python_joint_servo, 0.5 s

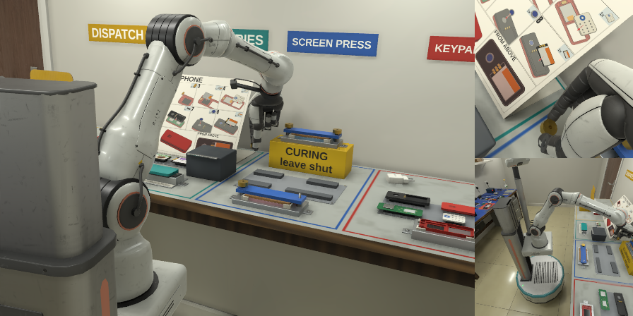R joints 21 26 82 20 56 -72, 736 -139 83, 1 5 -100, 95 31 3, 11, tips 21 43 176, 22 87 178, 9 64 89, -14 61 79, -31 59 72. Torso joints 382. Base. Camera -683 -430 463, 93 23 -29, 25 -97 2
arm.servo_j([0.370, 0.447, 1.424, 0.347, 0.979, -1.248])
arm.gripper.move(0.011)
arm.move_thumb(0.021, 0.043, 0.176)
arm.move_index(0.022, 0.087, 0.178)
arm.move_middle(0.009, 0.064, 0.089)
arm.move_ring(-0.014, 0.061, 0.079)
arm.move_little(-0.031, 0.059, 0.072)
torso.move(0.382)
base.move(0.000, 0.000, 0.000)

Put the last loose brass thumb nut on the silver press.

arm.servo_j([0.520, 0.240, 1.685, 0.394, 1.047, -1.495])
arm.gripper.move(0.000)
arm.move_thumb(0.022, 0.053, 0.174)
arm.move_index(0.023, 0.078, 0.176)
